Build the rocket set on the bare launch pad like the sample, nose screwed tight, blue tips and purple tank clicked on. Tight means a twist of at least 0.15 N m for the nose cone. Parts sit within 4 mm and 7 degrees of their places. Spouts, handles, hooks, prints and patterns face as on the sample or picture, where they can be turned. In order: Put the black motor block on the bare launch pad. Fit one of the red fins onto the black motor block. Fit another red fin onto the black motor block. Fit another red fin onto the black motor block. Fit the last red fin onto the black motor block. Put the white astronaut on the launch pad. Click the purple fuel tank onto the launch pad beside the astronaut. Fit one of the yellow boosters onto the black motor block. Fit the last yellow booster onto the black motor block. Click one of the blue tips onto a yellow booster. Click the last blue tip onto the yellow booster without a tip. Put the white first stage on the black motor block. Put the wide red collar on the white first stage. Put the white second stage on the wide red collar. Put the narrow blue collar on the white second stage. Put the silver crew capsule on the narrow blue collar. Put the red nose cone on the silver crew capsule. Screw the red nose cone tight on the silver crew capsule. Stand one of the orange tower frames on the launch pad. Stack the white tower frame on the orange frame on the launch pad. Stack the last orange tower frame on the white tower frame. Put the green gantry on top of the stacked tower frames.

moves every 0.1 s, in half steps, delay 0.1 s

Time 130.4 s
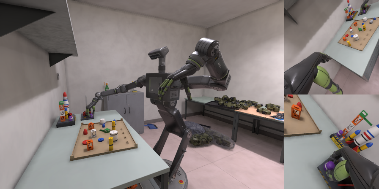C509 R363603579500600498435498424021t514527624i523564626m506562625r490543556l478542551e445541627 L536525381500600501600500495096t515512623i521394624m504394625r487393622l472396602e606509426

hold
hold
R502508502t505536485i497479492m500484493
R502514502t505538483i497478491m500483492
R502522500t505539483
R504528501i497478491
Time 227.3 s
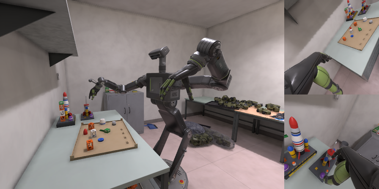C509 R368560578475594478433499574043t515507624i515587625m506544574r490541566l478539559e445543624 L538525382500600501600500496096t515512623i521394624m504394625r487393622l472396602e607509427

R533544470501484496500e511512508
R520526482500490498500e505504505
R509510494
hold
hold
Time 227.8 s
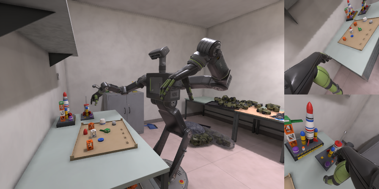C509 R376571570479595477424499565043t515507624i515587625m506544574r490541566l478539559e448547626 L538525381500600501600500496096t515512623i521394624m504394625r487393622l472396602e607509427

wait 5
Ri500501500m500500501
Rt500495501i502505501m500501512
Rt500489500i505512500m499512533
Rt500484499i506514499m499541546
Rt500486498i506513498m501555535
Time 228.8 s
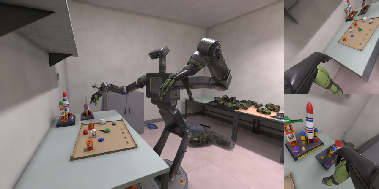C509 R376571570479595477424500565058t515499625i519596626m505549600r490541566l478539559e448547626 L538525381500600501600500496096t515512623i521394624m504394625r487393622l472396602e607509427

Rm502548515
Rm501526502
Ri501500500
hold
R504502499500498500500t500516501i500488501m500488500
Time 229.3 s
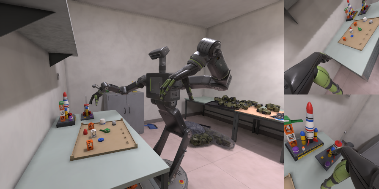C509 R376571570479595477424500565096t515488623i524606624m506606625r490541566l478539559e448547626 L538525381500600501600500496096t515512623i521394624m504394625r487393622l472396602e607509427

R512508490502494498500m500488500
R527516477502486498500t500513500i500487500m500489500
R543526462502480498500i500490500m500489500
R553534450505474497500t500505500i500495500m500495500
R563540439505470497500i500496500m500495500
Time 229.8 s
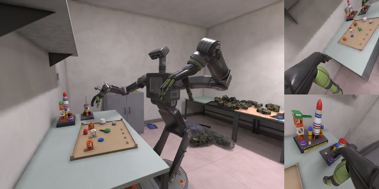C509 R383576563484596477417499555068t515505624i523588625m506589626r490541566l478539559e449548626 L538525381500600501600500496096t515512623i521394624m504394625r487393622l472396602e607509427

R569544432505468497500t500506500m500499500
R569544430505466497500t501513500i500494500m500495499r500500498l501500498e504524482
R566542436504468499500t500499500i500499500m500498500r500499500l501500500
R558536445504472499500i500501500r500500501
R546530456502478498500
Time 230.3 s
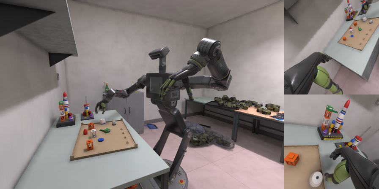C509 R401589544492597478404499528056t515513624i523583625m506585625r490540565l479539559e450555622 L538525381500600501600500496096t515512623i521394624m504394625r487393622l472396602e607509427

R530518472502486498500l500500501
R517510487500492498500
R507502497
R502500502
R500498502500500500500
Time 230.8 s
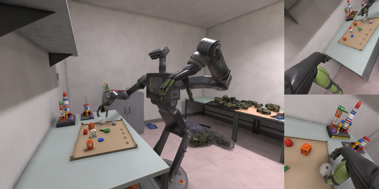C509 R407593539496598479402499518062t515508624i523585625m506585625r490541566l479539560e451559618 L538525381500600501600500496096t515512623i521394624m504394625r487393622l472396602e607509427

hold
R500502502
R499506504
R501518504
R499530504
R500538502
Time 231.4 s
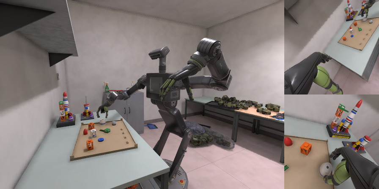C509 R407596539496598479402499518062t515508624i523585625m506585625r490541566l479539560e452560618 L538525381500600501600500496096t515512623i521394624m504394625r487393622l472396602e607509427

R502538502
R502530502
R500518502
R500506502
hold
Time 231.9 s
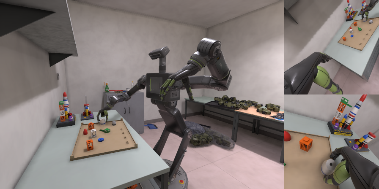C509 R407604539496598479402499518062t515508624i523585625m506585625r490541566l479539560e454563619 L538525381500600501600500496096t515512623i521394624m504394625r487393622l472396602e607509427

hold
Rt500506500i500495500m500495500
R502500502
Ri500495500m500495500
Rt500504500i500495500m500495500
Rt500504500i500495500m500495500
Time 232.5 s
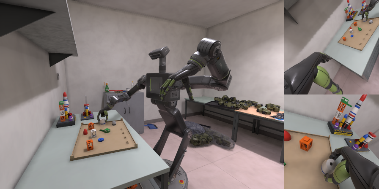C509 R407604539496598479402499518051t515514624i523580625m506580626r490541566l479539560e454563619 L538525381500600501600500496096t515512623i521394624m504394625r487393622l472396602e607509427

Rt500504500i500495500m500495500
Rt500504500i500495500m500495500
Rt500499500i500498500m500499500
Rt501508499i500497499m500497498r500500499l500500499
Rt501517498i499494499m500493498r500500497l500500497
Rt502523495i499491498m500490497
Ri499490498r500500497l501500497
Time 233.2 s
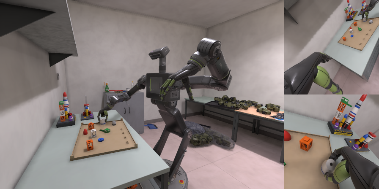C509 R407604539496598479402499518042t515518624i524574625m506574625r490541565l479539559e454563619 L538525381500600501600500496096t515512623i521394624m504394625r487393622l472396602e607509427

R500496502t501522495i499488498m500488497r500500497
R499486504t501521495r500500497l501501498
R496474507r500500497l500500498
R487458516500504500500e486478509
R476446526500508500500r500500497l500500498
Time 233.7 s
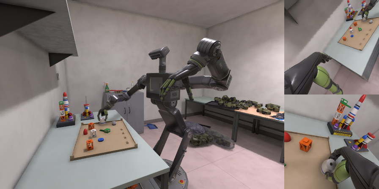C509 R406601539496598479402499518040t515519624i524574625m506574625r490540560l479540555e454562619 L538525381500600501600500496096t515512623i521394624m504394625r487393622l472396602e607509427

R464438537498510500500
R453434548498514500500
R446436556500516500500r499501498l500501498
R442438562500518500500
R440438561500518500500
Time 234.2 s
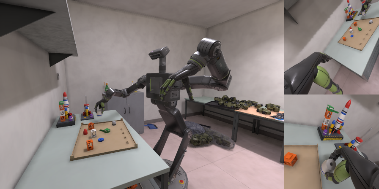C509 R396585550493598479404500529040t515519624i524574625m506574625r490541557l479540552e450553624 L538525381500600501600500496096t515512623i521394624m504394625r487393622l472396602e607509427

R440438561500518500500r500502499l500501499
R440438561500518502500e488462510
R443438560500518502500
R442438562500518500500
R443440560500518500500
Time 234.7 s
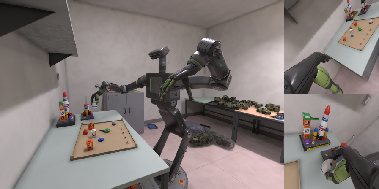C509 R379568566489597480411500545040t515519624i524574625m506574625r490543556l478542550e447543627 L538525381500600501600500496096t515512623i521394624m504394625r487393622l472396602e607509427

R441438559500518502500
R441438559500518500500
R441438559500518500500
R443440560502518502500
R443448560502518502500
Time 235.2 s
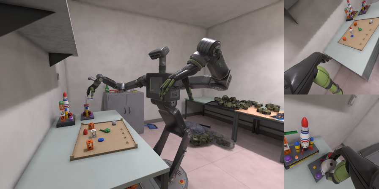C509 R363551583487597481420501560040t515519624i524574625m506574625r490543556l478542550e442537623 L538525382500600501600500496096t515512623i521394624m504394625r487393622l472396602e607509427

R441458559500518502500
R446472556500516502500
R453486548500514502500
R466498536502512502500
R479504524502508502500
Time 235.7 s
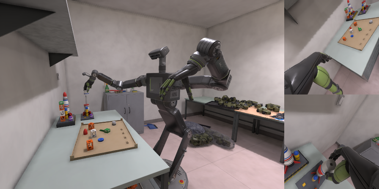C509 R347542599484597483430501572040t515519624i524574625m506574625r490543556l478542550e436530615 L538525382500600501600500496096t515512623i521394624m504394625r487393622l472396602e607509427

R491502513
R499500504
hold
hold
hold
hold
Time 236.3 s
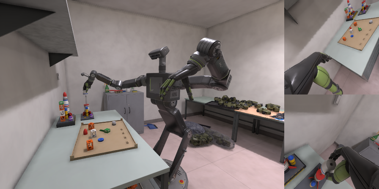C509 R344543602483597484433500574040t515519624i524574625m506574625r490543556l478542550e436529614 L538525382500600501600500496096t515512623i521394624m504394625r487393622l472396602e607509427

R504498499
hold
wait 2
R502500502500500498500
R502504502
R502508500502500498500
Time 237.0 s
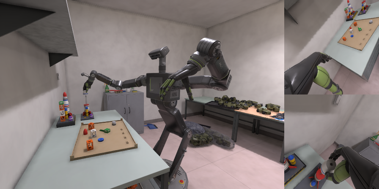C509 R344543602483597484433500574040t515519624i524574625m506574625r490543556l478542550e436529614 L538525382500600501600500496096t515512623i521394624m504394625r487393622l472396602e607509427

R502508500
R502508500
R502508500
R502506500
hold
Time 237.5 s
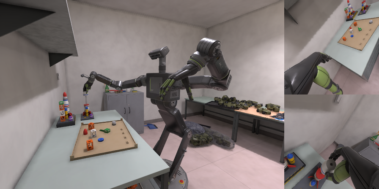C509 R344546601484598486433500574040t515519624i524574625m506574625r490543556l478542550e436530614 L538525382500600501600500496096t515512623i521394624m504394625r487393622l472396602e607509427

hold
R502508502
R502522502
R502542502e508516510
R502558500e509518514
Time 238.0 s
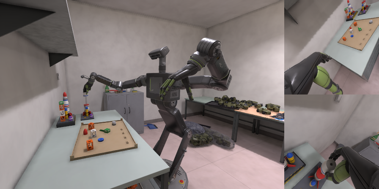C509 R344550601484598485433500574040t515519624i524574625m506574625r490543556l478542550e437532615 L538525382500600501600500496096t515512623i521394624m504394625r487393622l472396602e607509427

R502566500
R502566502
R502558500
R502544500
R502526500
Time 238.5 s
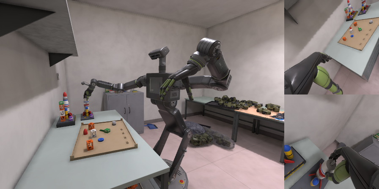C509 R344567601484598486433500574040t515518624i524574625m506574625r490543556l478542550e439538617 L538525382500600501600500496096t515512623i521394624m504394625r487393622l472396602e607509427

R502512500
hold
Rt503522495
R502500502
hold
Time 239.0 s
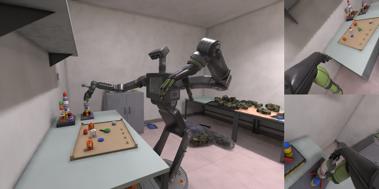C509 R344571601484598486433500574040t515518624i524573625m506574625r490543556l478542550e440539617 L538525382500600501600500496096t515512623i521394624m504394625r487393622l472396602e607509427

Rt502517497i499491498m500491498
Rt500506499i500497499m500497499
Rt500499500i500501500m500501500
Rt500497500i500503500m500503500
Rt500496500i500505500m500505500
Rt500492500i500509500m500509500r500499504l500498503
Rt500494500i500507500m500506500r500499503l500499503
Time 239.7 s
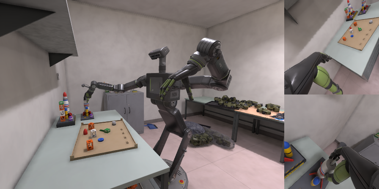C509 R344571601484598486433500574047t515515624i524577625m507577625r490543556l478542550e440539617 L538525381500600501600500496096t515512623i521394624m504394625r487393622l472396602e607509427

Rt500497500r500498506l501498506
Rr500499504l501499503
Rt500501500
Rr500500502l500500502
R502490500t500505500i499498500m500498500r500500504l500500503
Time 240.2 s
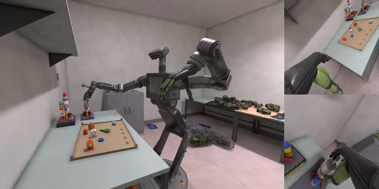C509 R344571601484598486433500574058t515510624i524584625m507583625r490541563l479539556e440539617 L538525382500600501600500496096t515512623i521394624m504394625r487393622l472396602e607509427

R502478500t500513499i499494500m500494499r500500501l500500501
R502458502t500506500i500497500m500497500r500500502l501500502
R502436502t500497500i501500500m500501500
R505418497502498500500i500502500
R508408489502496500500i500501500
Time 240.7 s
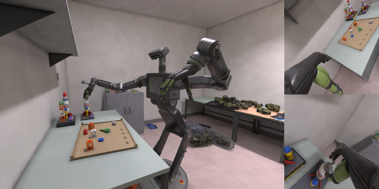C509 R344560601484598486433500574050t515515624i524581625m507581625r490541566l479539559e439536617 L538525382500600501600500496096t515512623i521394624m504394625r487393622l472396602e607509427

R517414475500492498500
R527432459500486498500
R536456442502478498500
R545482428502472498500e501502504
R551506419502470498500
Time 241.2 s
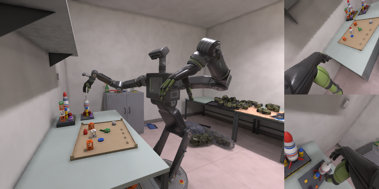C509 R351542590487598486423499564054t515513624i524581625m507582625r490541566l479539560e436531615 L538525381500600501600500496096t515512623i521394624m504394625r487393622l472396602e607509427

R554522417503470496500
R554530415503470496500
R552530415503470496500
R552532415502470498500
R554532415502468498500
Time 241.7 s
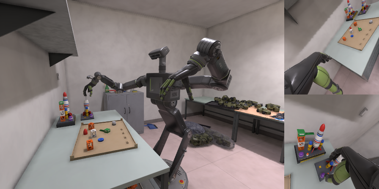C509 R365549566493599486408499540054t515513624i524581625m507582625r490541566l479539560e438537614 L538525381500600501600500496096t515512623i521394624m504394625r487393622l472396602e607509427

R554532415502468498500
R552530415502470498500
R552532415502470498500e498518471
R552532417502470498500
R552530417502470498500
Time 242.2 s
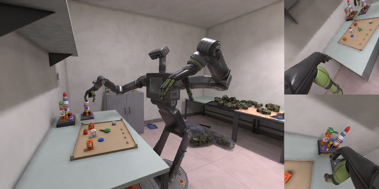C509 R381560539498599489400499508054t515513624i524581625m507582625r490541566l479539560e438544606 L538525381500600501600500496096t515512623i521394624m504394625r487393622l472396602e607509427

R554532415502468498500
R554530417502468500500
R552530417504470501500
R552532415504470501500
R552532415502470500500
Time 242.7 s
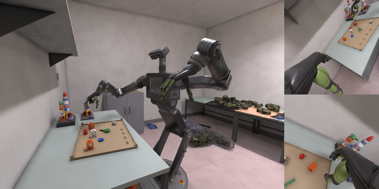C509 R394568517501600492402499481054t515513624i524581625m507582625r490541566l479539560e438550596 L538525381500600501600500496096t515512623i521394624m504394625r487393622l472396602e607509427

R552532417502470500500e504512450
R554530417502470500500
R554530417502470500500
R554530417502468502500
R552532417502470502500
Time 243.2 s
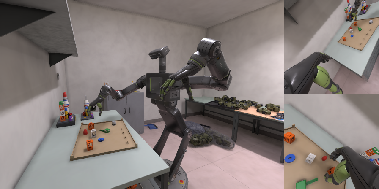C509 R410578491502600496413500451054t515513624i524581625m507582625r490541566l479539560e440554578 L538525381500600501600500496096t515512623i521394624m504394625r487393622l472396602e607509427

R551536419502470502500
R551542423502472502500
R548550426502474502500
R542554435502476502500
R533552448502480502500e520508461
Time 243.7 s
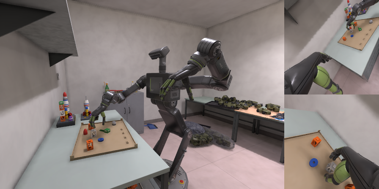C509 R422590470500600499427500431054t515513624i524581625m507582625r490541566l479539560e445557565 L538525381500600501600500496096t515512623i521394624m504394625r487393622l472396602e607509427

R526544462500486502500e516504471
R517530477498490502500
R511516488498494500500
hold
hold
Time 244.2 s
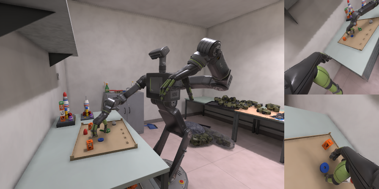C509 R427599462500600500435500424054t515513624i524581625m507582625r490541566l479539560e449559558 L538525381500600501600500496096t515512623i521394624m504394625r487393622l472396602e607509427

hold
hold
R499498504
hold
R499496504
R499496504
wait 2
R500502502
R500510502
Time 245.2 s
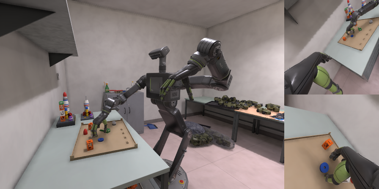C509 R427599462500600499435499424054t515513624i524581625m507582625r490541566l479539560e449559558 L538525381500600501600500496096t515512623i521394624m504394625r487393622l472396602e607509427

R502522502
R502532502
R502534502
R502530502
R499520504
